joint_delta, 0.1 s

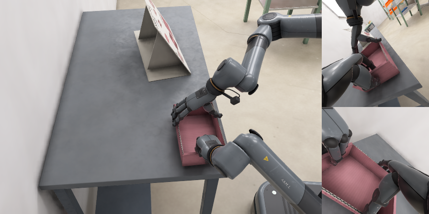R joints 59 44 -66 108 40 -74 66, 591 -22 55, -4 -1 -100, 98 20 -4, 96, tips 17 -34 110, 32 129 110, 6 127 118, -20 128 112. L joints 23 38 -18 111 70 -73 -36, 558 123 40, 14 -12 -98, -29 94 -16, 0, tips 17 -38 123, 25 -59 123, 6 -45 62, -14 -42 57. Torso joints 630. Base. Camera 632 671 845, 9 -69 -72, -100 -9 -3

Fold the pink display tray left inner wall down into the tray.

R497497496492499506499500t500504502i499497502m500497501r500496502 L501493481474491505490500t501490497i500503499m500501502r500500500 T499 B500500500
